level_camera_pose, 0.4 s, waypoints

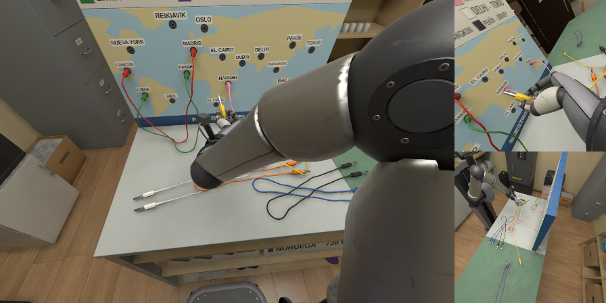R -10 294 397, -37 6 93, 92 14 36, 4, tips 13 27 104, 13 50 106, 5 38 54, -8 36 47. Base. Head -6 49. Camera 489, 0 75 66, 100 0 0
R498573349463506593592514536004t500500500i500500500m500500500r500500500 B500500500 E500500

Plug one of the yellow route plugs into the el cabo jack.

R492588356464539585591535523000t501507498i502491497
